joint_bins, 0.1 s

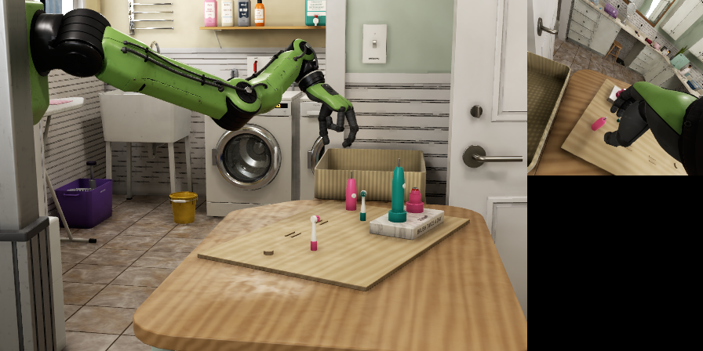R joints 42 53 63 -112 81, 430 -663 1033, 0 0 -100, -50 -86 0, 40, tips 15 20 124, 24 75 125, 7 75 126, -10 40 66. Torso joints 728. Base. Camera -1344 -612 1292, 98 7 -19, 7 -100 -1

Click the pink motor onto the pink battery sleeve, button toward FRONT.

127 128 121 129 136 106 128 128 128 128 128 128 128 128 128 128 128 128 128 128 128 128
